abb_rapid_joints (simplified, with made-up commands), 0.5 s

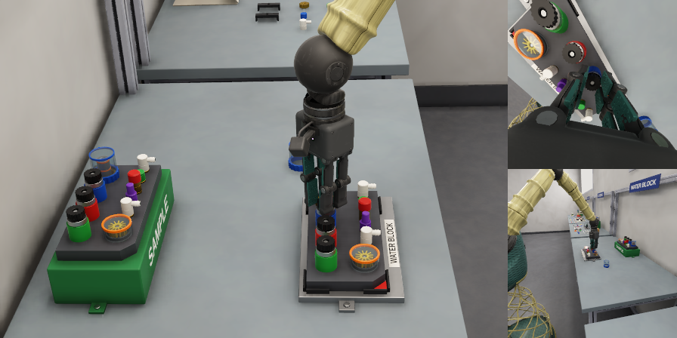R joints 137 -14 3 97 14 -39 167, 772 -73 952, 0 1 -100, 24 -97 -1, 23. Torso joints 639. Camera 1275 919 1684, -31 -80 -52, -92 39 -5
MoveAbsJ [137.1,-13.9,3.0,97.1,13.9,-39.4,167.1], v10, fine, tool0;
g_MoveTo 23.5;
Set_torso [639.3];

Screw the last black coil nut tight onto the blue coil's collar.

MoveAbsJ [136.9,-13.0,3.9,97.0,11.3,-39.4,162.4], v10, fine, tool0;
g_MoveTo 33.6;
